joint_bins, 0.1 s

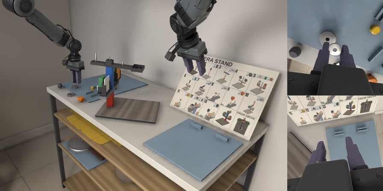R joints -11 65 -43 119 -2 -47 73, 350 -311 277, 53 0 -85, 0 -100 0, 43. L joints -19 10 18 74 -26 -55 24, 228 403 57, 0 0 -100, 29 -96 0, 25. Torso joints 761. Base. Camera -359 -756 511, 65 65 -39, 72 -69 4

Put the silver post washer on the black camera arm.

128 128 128 128 128 128 128 116 121 121 128 148 128 116 135 0 128 128 128 128
